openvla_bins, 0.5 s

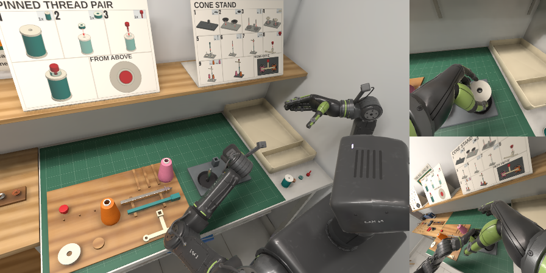R 324 -78 852, -88 48 -5, -41 -68 60, 96, tips 15 -12 123, 21 106 124, 4 106 125, -13 107 122, -28 104 102. L 146 92 1028, 37 39 84, 53 66 -54, 38, tips 15 -10 125, 15 -82 126, 6 -45 63, -10 -42 56, -22 -42 51. Base. Camera 1681, 14 -70 -70

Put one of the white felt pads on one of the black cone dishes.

128 128 128 128 128 128 255 128 128 128 128 128 128 128 128 128 128 128 128 128 128 128 125 142 142 128 128 128 62 128 128 128 128 128 128 128 128 128 128 128 128 128 128 128 128 128 128
